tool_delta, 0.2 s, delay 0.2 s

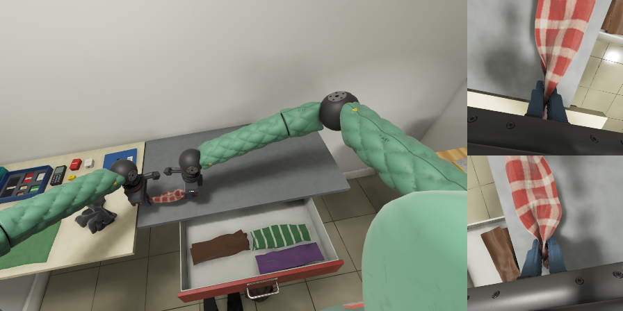R -241 830 520, -23 97 -4, -17 0 99, 11. L -410 830 491, 5 100 1, 17 0 -99, 7. Base. Camera 1645, -6 75 65, 100 7 0

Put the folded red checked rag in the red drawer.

R496496500500500500498 L504504501500500500498 B500500500
